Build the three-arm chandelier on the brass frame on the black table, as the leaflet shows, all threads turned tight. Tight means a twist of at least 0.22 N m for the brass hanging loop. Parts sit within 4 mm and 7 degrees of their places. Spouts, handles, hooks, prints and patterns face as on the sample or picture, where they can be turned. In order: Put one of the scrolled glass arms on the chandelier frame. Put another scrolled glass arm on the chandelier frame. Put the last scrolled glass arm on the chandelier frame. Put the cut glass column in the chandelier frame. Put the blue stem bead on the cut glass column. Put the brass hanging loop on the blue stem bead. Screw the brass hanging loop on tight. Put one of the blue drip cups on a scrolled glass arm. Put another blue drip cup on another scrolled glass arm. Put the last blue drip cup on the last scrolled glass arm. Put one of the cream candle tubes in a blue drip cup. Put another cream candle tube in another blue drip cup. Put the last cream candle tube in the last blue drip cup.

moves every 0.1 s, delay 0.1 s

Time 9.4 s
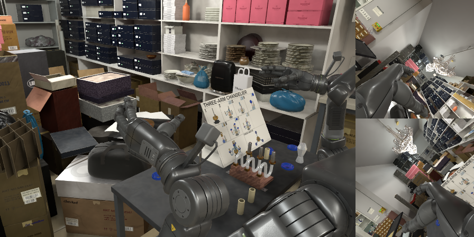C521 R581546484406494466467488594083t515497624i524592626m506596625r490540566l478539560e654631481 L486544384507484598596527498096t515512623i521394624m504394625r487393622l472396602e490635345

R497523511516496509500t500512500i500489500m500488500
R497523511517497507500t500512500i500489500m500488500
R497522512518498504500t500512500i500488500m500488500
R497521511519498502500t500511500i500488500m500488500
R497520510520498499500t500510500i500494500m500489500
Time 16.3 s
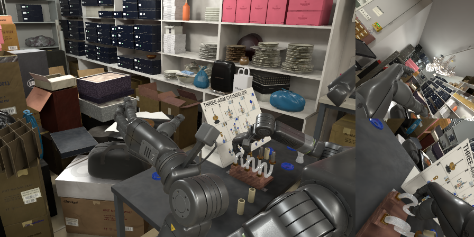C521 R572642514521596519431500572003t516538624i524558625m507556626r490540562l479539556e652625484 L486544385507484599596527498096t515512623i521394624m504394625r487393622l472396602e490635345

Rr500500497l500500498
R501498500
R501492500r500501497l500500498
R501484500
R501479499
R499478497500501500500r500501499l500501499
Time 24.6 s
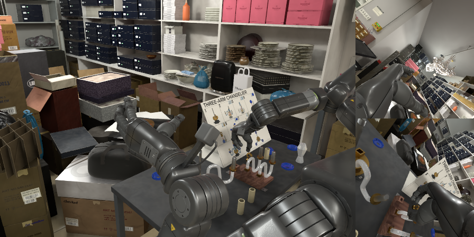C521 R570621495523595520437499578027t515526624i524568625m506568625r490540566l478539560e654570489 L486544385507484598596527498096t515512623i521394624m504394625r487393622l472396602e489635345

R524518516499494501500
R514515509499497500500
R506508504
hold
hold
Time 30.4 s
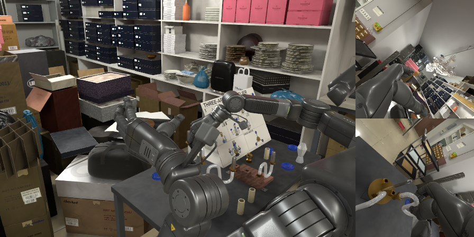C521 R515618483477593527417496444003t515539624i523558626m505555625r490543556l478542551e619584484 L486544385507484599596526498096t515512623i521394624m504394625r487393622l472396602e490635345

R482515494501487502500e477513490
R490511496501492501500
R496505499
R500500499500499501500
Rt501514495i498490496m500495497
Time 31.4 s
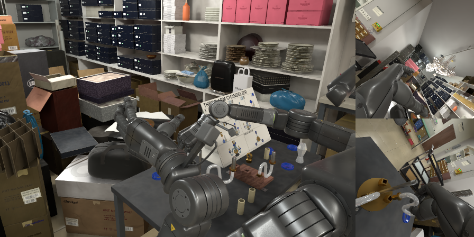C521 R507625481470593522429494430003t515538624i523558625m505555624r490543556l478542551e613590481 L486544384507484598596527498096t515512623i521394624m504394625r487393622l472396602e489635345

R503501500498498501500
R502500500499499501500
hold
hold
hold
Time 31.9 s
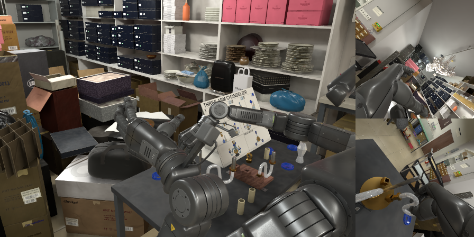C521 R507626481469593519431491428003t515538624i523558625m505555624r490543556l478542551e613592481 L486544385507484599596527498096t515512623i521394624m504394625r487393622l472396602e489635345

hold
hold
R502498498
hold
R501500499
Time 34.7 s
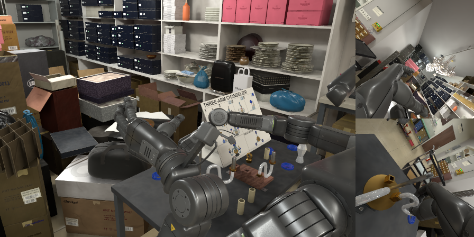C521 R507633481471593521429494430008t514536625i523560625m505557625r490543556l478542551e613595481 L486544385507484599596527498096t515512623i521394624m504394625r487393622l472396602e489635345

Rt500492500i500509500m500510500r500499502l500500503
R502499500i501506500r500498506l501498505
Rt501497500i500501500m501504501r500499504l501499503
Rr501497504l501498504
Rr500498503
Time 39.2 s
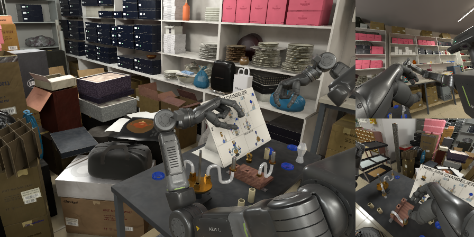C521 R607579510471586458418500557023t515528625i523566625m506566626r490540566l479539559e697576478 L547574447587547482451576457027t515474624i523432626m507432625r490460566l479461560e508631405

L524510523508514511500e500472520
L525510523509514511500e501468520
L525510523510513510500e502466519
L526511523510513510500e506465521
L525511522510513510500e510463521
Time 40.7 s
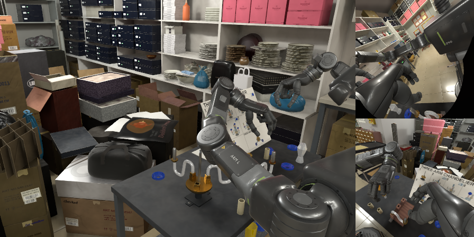C521 R607579510472586458418501557023t515528625i523566625m506566626r490540566l479539559e697576478 L580599481532593482416536541027t515474624i523432626m507432625r490460566l479461560e530585432

L502503501503502501500e505495501
L501500499
hold
hold
hold
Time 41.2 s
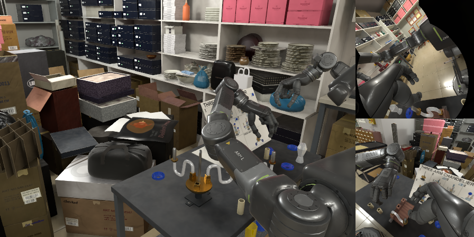C521 R607579510472586458418500557023t515528625i523566625m506566626r490540566l479539559e697576478 L581601482530594485417534544027t515474624i523432626m507432625r490460566l479461560e531584432

hold
hold
R499499498 L499498497
R498499497 L499498496
hold
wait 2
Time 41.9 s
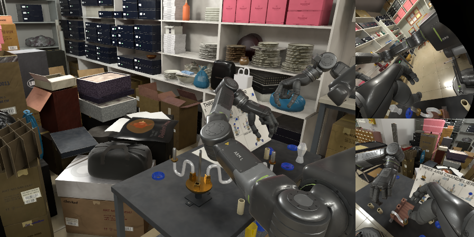C521 R607579509472586458418501557023t515528625i523566625m506566626r490540566l479539559e697576478 L581600481530594485417534544027t515474624i523432626m507432625r490460566l479461560e530584432

L503504501503502501500
L506509503506504503500e509495502
L509515505509506504500e511492503
L511520507512507505500e510491502
L512526508514509505500e510493502
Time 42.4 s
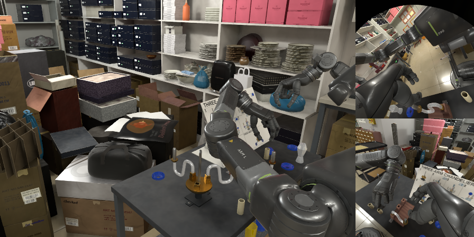C521 R607579509472586458418500557023t515528625i523566625m506566626r490540566l479539559e697576478 L585608485523597496420521556027t515474624i523432626m507432625r490460566l479461560e533581432

L511529507515510505500e507497502
L509531506516509504500e500504501
L508532505516508503500e495509499
L506529503513506503500
L504523501511505502500
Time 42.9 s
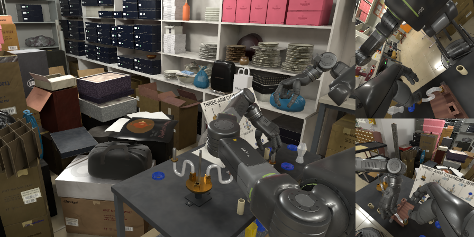C521 R607579509472586458418500557023t515528625i523566625m506566626r490540566l479539559e697576478 L589624489517597517428501569027t515474624i523432626m507432625r490460566l479461560e532583432

R500499499 L502515500508504501500
L501509499
L501503499502500500500
L500500499501500500500
hold
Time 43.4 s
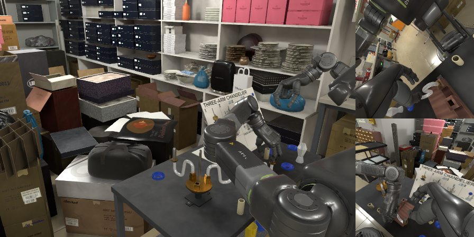C521 R607579509472586458418501557023t515528625i523566625m506566626r490540566l479539559e697576478 L590629490517596524430495571027t515474624i523432626m507432625r490460566l479461560e530586432

hold
hold
L499507501
L499515503
L501520504
L503520504
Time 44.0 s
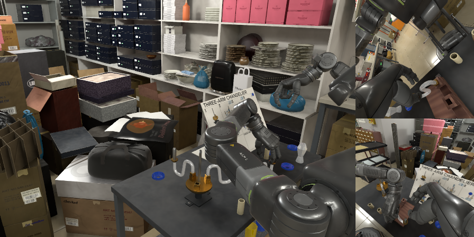C521 R607580510472586458418501557023t515528625i523566625m506566626r490540566l479539559e697576478 L590635492517596523430495571027t515474624i523432626m507432625r490460566l479461560e532589433

L503518504
L503515503t500497500i500504500m500502500
L501510501t500495500i500506500m500505500e506503502
L501506500i500506500e504500501
L500503500t500496500i500506500m500505500
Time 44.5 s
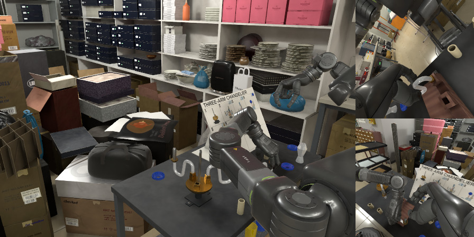C521 R607580509472586458418501557023t515528625i523566625m506566626r490540566l479539559e697576478 L591642493517596524430495571019t515470624i524437626m507436625r490460566l479461560e535592434

L500501499t500496500i500506500m500505500
L500500498i500506500m500505500
Lt500496500i500506499m500505500
Lt500496500i500507499m500505500
Lt500501500i500501500m500505500
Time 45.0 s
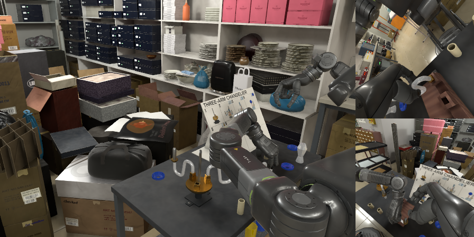C521 R607579509472586458418500557023t515528625i523566625m506566626r490540566l479539559e697576478 L591642494517596524430495571007t515466625i524445626m507444625r490460566l479461560e535593434

Lt500501500m500505500
Lt500495499i499503499m500501499
Lt501487497i499506498m499502498r500500498l500500498
Lr500500497l501500497
Lt501488497i499506498m499504498
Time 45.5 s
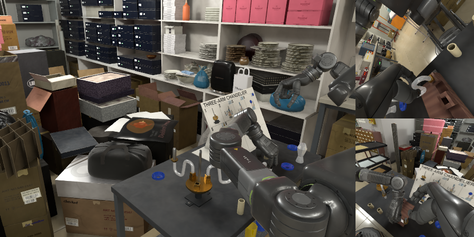C521 R607579509472586458418501557023t515528625i523566625m506566626r490540566l479539559e697576478 L591642494517596524430495571004t515465624i524445626m506445625r490460564l479461558e535593434

Lt501489496i498507497m500505497r500500497l501499497
Lr500500497
Ll500500498
L500497499t502488496m500505498r500500497l500500498
L500491499
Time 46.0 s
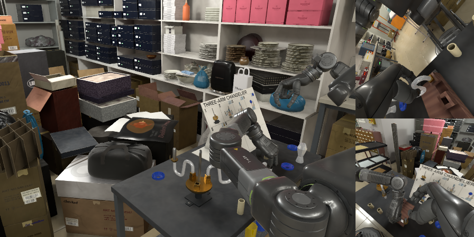C521 R607580509472586458418501557023t515528625i523566625m506566626r490540566l479539559e697576478 L591642494517596523430495571004t515465624i524446625m506446625r490460560l479460554e536593434

L500485498r500499497l500499498
L499481498500499500500
L499479498500498500500i498508497r500499498l500499498
L498480497500494499500t502486495i498509497m499506497r500499498
L497481495500488499500t502484495m499507497l500499499
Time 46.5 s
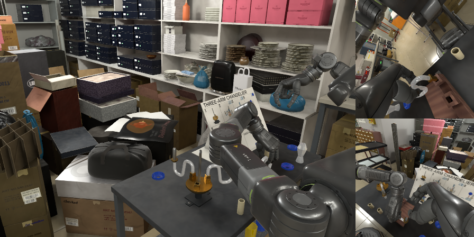C521 R607579509472586458418500557023t515528625i523566625m506566626r490540566l479539559e697576478 L591634493516596524427495569004t515464624i524446625m506445625r490459557l478459552e534589433

L495481493500484499500t502485495r499499499e475489491
L495479491501481499500i497509496r499498499
L494480490501480499500
L494482489500480499500
L494484488500481499500
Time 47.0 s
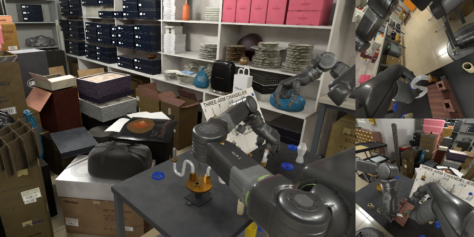C521 R607579509472586458418500557023t515528625i523566625m506566626r490540566l479539559e697576478 L588625490508595529409496541003t515464624i524446625m506446625r490457556l478458551e519583427

L493486486500481499500e476484484
L492487485500480499500
L492488484501480499500
L492489484501480499500
L492490483501481499500
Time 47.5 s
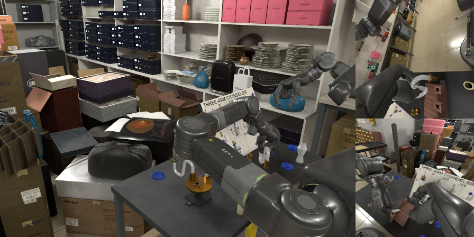C521 R607579509472586458418501557023t515528625i523566625m506566626r490540566l479539559e697576478 L584619483499595531400497506003t515464624i524446625m506446625r490457555l478458551e507574417

L492491482500481499500e486477481
L492492481500480499500e489472480
L491493481501480499500
L491494481501481500500
L491494480500480500500
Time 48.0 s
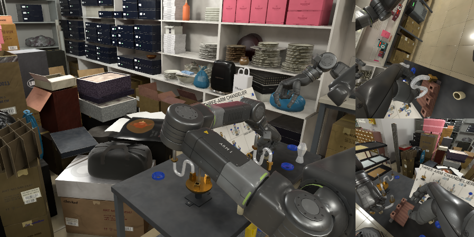C521 R607579509472586458418500557023t515528625i523566625m506566626r490540566l479539559e697576478 L579616474489595530404498471003t515464624i524446625m506446625r490457555l478458551e501560406

L491495479500480499500
L490496479501480499500
L489496480501480500500e503473481
L489496482501480500500e505475483
L489496483500480500500
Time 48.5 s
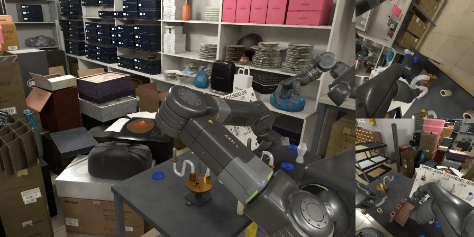C521 R607579509472586458418500557023t515528625i523566625m506566626r490540566l479539559e697576478 L574614464480595525421500439003t515464624i524446625m506446625r490457555l478458551e501547396

L488496484500480500500
L487495485501480500500
L486496485501480500500
L486496486501480500500
L485496488501480500500i498510496m500507495
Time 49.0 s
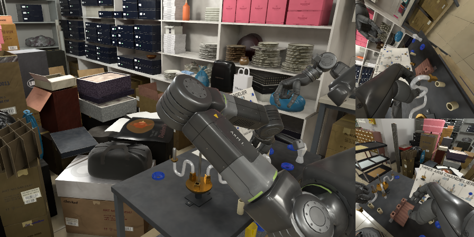C521 R607579509472586458418501557023t515528625i523566625m506566626r490540566l479539559e697576478 L566613455472594517451501413003t515464624i524446625m506446625r490457555l478458551e502541390

L485496489501480500500e507488494
L484496490500480500500e508487494
L484496491500480501500
L483496492500480501500
L482496493501480501500
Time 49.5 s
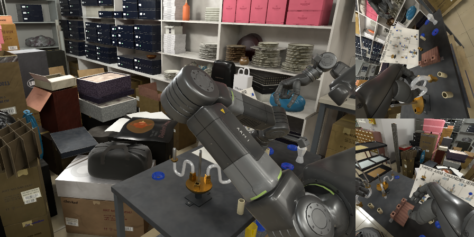C521 R607580509472586458418501557023t515528625i523566625m506566626r490540566l479539559e697576478 L558612451467594507481501402003t515464624i524446625m507446625r490457555l478458551e505535387

L481496494501480501500
L480496495501481501500
L480495496501481501500e507493497
L479496497500480500500e507493498
L479496498500480501500
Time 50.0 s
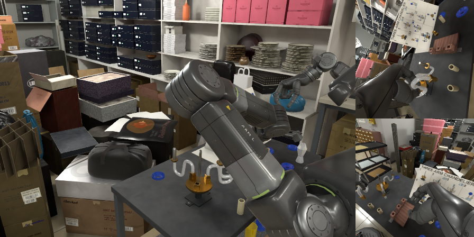C521 R607580509472586458418501557023t515528625i523566625m506566626r490540566l479539559e697576478 L548610449466594496517502402003t515464624i524446625m507446625r490457555l478458551e508532386

L479496499501482501500
L482497500501485501500
L486497500500488501500
L491498499500492501500
L495498499500496500500
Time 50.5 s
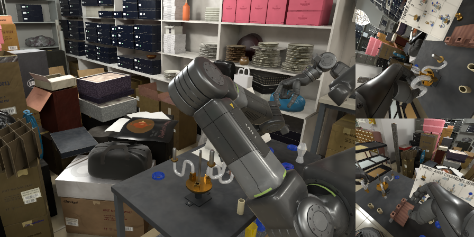C521 R607580509472586458418501557023t515528625i523566625m506566626r490540566l479539559e697576478 L540610449467594488542503409003t515464624i524446625m507446625r490457555l478458551e509531386

hold
hold
hold
L497499499500497501500
L492499499500493501500
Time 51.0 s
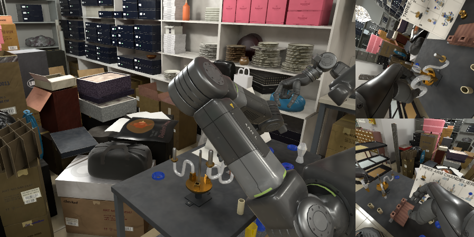C521 R607579509472586458418501557023t515528625i523566625m506566626r490540566l479539559e697576478 L539609449467594487544503410003t515464624i524446625m507446625r490457555l478458551e509531386

L487499499500488500500
L483499499501485500500
L481499500501483501500e505499504
L480500500500482501500e505499505
L480502499500482501500e504501507
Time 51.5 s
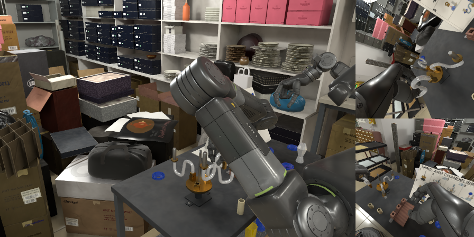C521 R607580509472586458418501557023t515528625i523566625m506566626r490540566l479539559e697576478 L530610449471593479566504425003t515464624i524446625m507446625r490457555l478458551e510532388

L480504499500482501500i497511496m499507497e502503508
L480506499500482501500e502505510
L481508499500481501500e501506511
L482511498500481501500e501508512
L483514498500482501500e500509513
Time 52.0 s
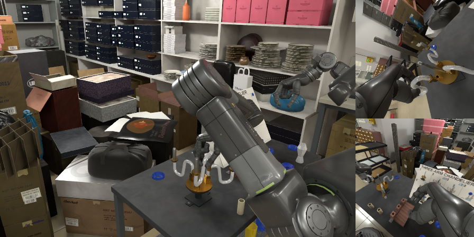C521 R607580509472586458418501557023t515528625i523566625m506566626r490540566l479539559e697576478 L520614448479593471588505452003t515464624i524446626m506446625r490457555l478458551e511534393

L485518497500484501500e500510514
L488519497500486501500
L492517497500490501500
L496511498500494500500
L498505498500497500500
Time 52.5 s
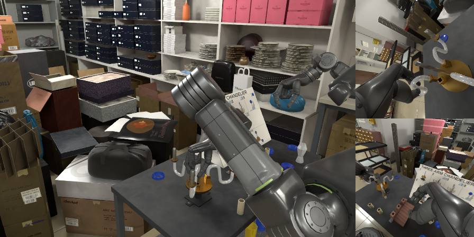C521 R607580510472586458418501557023t515528625i523566625m506566626r490540566l479539559e697576478 L515624447485593466596506472003t515464624i524446626m506446625r490457555l478458551e510539399

hold
hold
L500498499
hold
hold
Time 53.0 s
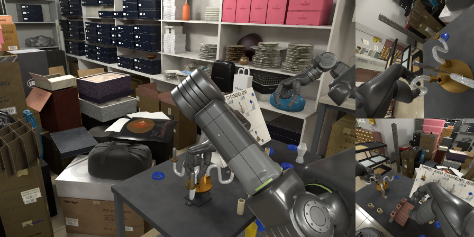C521 R607579509472586458418500557023t515528625i523566625m506566626r490540566l479539559e697576478 L515624447485593466596506473003t515464624i524446626m506446625r490457555l478458551e510540399

L501500499500501499500
L501501500
L501503499500501499500
L500505499
L500505499
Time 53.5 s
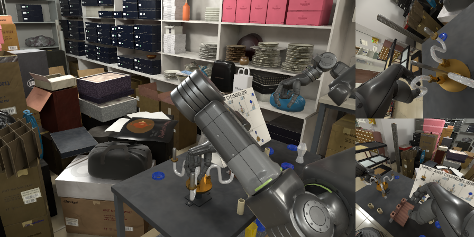C521 R607579509472586458418501557023t515528625i523566625m506566626r490540566l479539559e697576478 L516626448486593466596505472003t515464624i524446626m506446625r490457555l478458551e509541400

L500505499
L500504499
L499504499e496506502
Le495506501
hold
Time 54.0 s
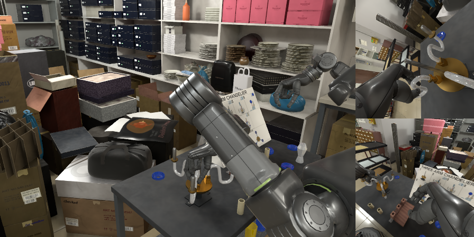C521 R607580509472586458418501557023t515528625i523566625m506566626r490540566l479539559e697576478 L515629448486593466596505472003t515464624i524446626m506446625r490457555l478458551e508543401

hold
hold
hold
L500504499500501499500
L499508499500502499500
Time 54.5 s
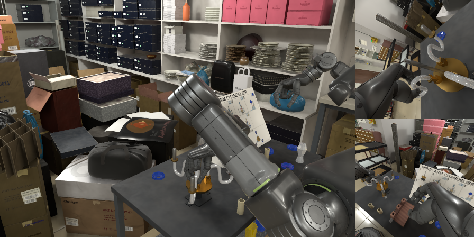C521 R607579509472586458418500557023t515528625i523566625m506566626r490540566l479539559e697576478 L516629448486593466596504471003t515464624i524446626m506446625r490457555l478458551e508544401

L498509498
L499505498
L500502498
Li497512495
hold
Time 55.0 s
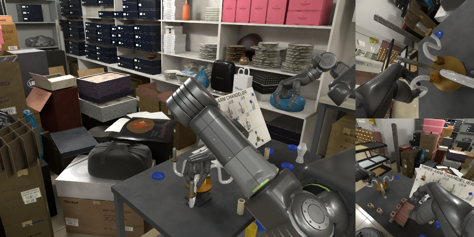C521 R607579509472586458418501557023t515528625i523566625m506566626r490540566l479539559e697576478 L515633448486593466595504470003t515464624i524446626m506446625r490457555l478458551e507545402

hold
L500499499t501493498i498506498m500503499
L500500499t499500500i499500500m500500501
Lt500501500i500499500m500499500
Lt500501500i500498500m500499499
Lt500502500i500498500m500498499
Lt500503500i500498500m500497500
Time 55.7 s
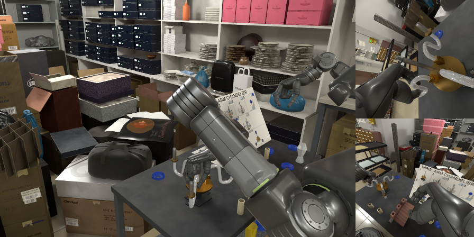C521 R607579509472586458418500557023t515528625i523566625m506566626r490540566l479539559e697576478 L515633448486593466595504470008t514466624i525443626m506443625r490457555l478458551e507545402

Lt501508500i500488500m500490500r500502504l501502502
Lt501506500i499488499m500489500l500501503
Lt500503500i499493499m500494500r500502507l501502506
Lr500500504l500500504
R500499499500501500500t500498500i500502500m500502500 L499498499i500501500r500500504l500500502
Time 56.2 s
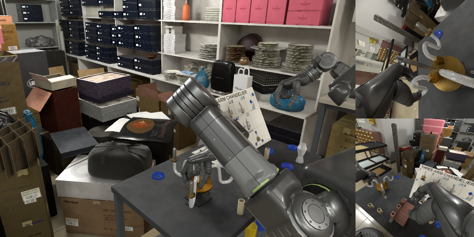C521 R607580509472586458418501557023t515528625i523566625m506566626r490540566l479539559e697576478 L515633448486593466595504470024t515472624i524433625m506433625r490459562l478460556e507546402

R503501500500504500500t500492500i500507500m500508500 L500490502i500501500l500500502
R507505501500508500500t500487500i500513500m500513500 L501482504501500499500r500500502
R514511504501513500500t500484500i500515500m500515500 L500479502505501498500r500500502
R519517507501517500500 L496480498510502497500l501500501
R523520508500519500500 L489480494513502495500r500501501e477495465
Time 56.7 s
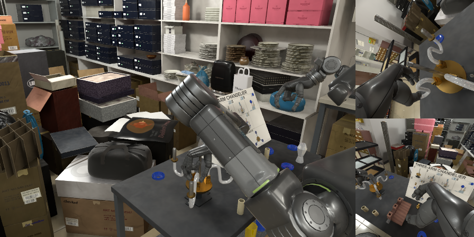C521 R612584512465587465429500571056t515512625i523582626m506582626r490540566l479539559e704579474 L515625449488595473595504469024t515472624i524434625m506434625r490459565l478460559e505542397

R524521509500519500500 L482479490516502494500e467504455
R525522510500519499500 L477480487517502493500l500501501
R525523511500519499500 L474480485517503493500e464517442
R526524512500519500500 L471480484516503493500e465526439
R527524512501519500500 L469481483516503493500e471529436
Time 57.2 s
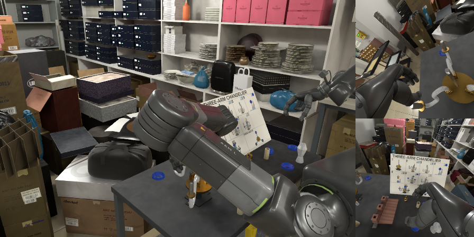C521 R625597519455586478458501591059t515510625i523584625m506584626r490540566l479539559e716585463 L504615444499600502594502466024t515472624i524434625m506434625r490460566l478461560e488549368

R527524511501519499500 L469481482516503493500e478533436
R527524510500519499500 L469482481517503493500e482543437
R526523511500519500500 L469482482516502493500e487546441
R526524512500519500500 L468482482516502492500e496542446
R526524512500519499500 L470483484515503492500
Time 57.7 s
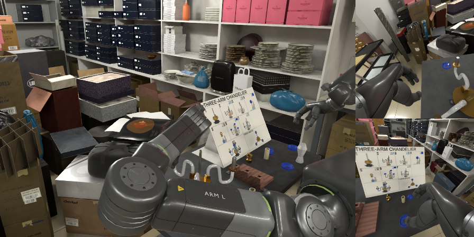C521 R640611527450587497495500600059t515510625i523584625m506584626r490540566l479539559e723589454 L486605435514593534592500461024t515472624i524434625m506434625r490460566l478461560e480569336

R525524511500519499500 L474485486513503493500
R524524511500520499500 L479488489510502495500
R522524510500519499500 L486491493507501497500
R520523509500519500500 L493495497504500499500
R517523508500519500500
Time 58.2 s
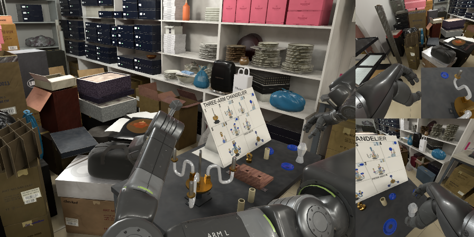C521 R651623532453587513526500596059t515510625i523584625m506584626r490540566l479539559e726590449 L479600432521586546591500458024t515472624i524434625m506434625r490460566l478461560e482581324

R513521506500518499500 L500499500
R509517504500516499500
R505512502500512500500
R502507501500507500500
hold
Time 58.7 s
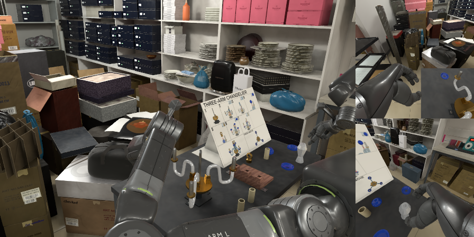C521 R656631535457587524549500587059t515510625i523584625m506584626r490540566l479539559e725590451 L479600432521586546591500458024t515472624i524434625m506434625r490460566l478461560e482581323

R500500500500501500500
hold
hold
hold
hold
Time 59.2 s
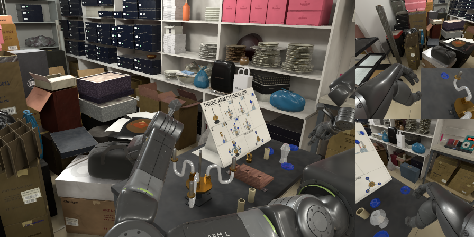C521 R656631535458587524550500587059t515510625i523584625m506584626r490540566l479539559e725590451 L479600432521586546591500458024t515472624i524434625m506434625r490460566l478461560e482581324

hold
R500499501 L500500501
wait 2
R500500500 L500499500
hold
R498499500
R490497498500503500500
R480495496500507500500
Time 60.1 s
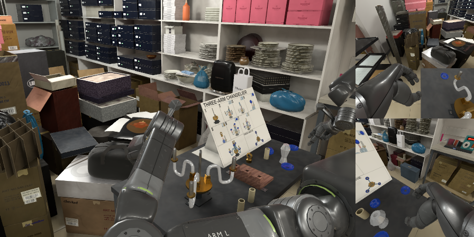C521 R655631535458587524550500586059t515510625i523584625m506584626r490540566l479539559e724590453 L479600432521586546591500458024t515472624i524434625m506434625r490460566l478461560e482581324

R468493494500510499500
R461491492501512499500
R461494492501513500500e467494538
R465499493500512500500e468492534
R477505496500508500500
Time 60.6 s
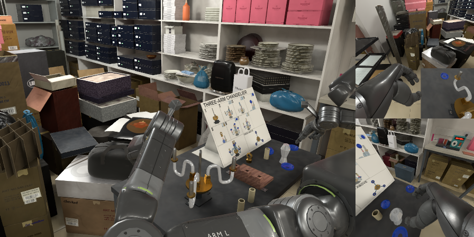C521 R636629532464587534568499573059t515510625i523584625m506584626r490540566l479539559e710588469 L479600432521586546591500458024t515472624i524434625m506434625r490460566l478461560e482581324

R489510497500504500500
R498508499499502500500
hold
hold
R500499499
